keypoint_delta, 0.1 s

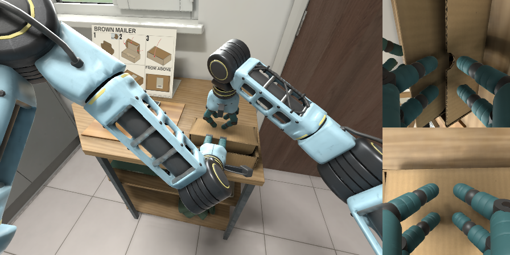R 92 351 410, 7 96 27, 97 0 -25, 14, tips 19 -15 131, 19 15 131, -19 14 131, -19 -15 131. L 67 386 314, 21 57 80, -15 82 -55, 19, tips 19 19 131, 19 -17 130, -19 -16 130, -19 21 132. Base. Head 11 43. Camera 458, 0 68 73, 100 0 0

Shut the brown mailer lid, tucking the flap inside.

R499513498505501499496501501t500500500i500500500m500501501r500499500 L498491490499507495501495504t500501500i500494501m500494502r500499500 B500500500
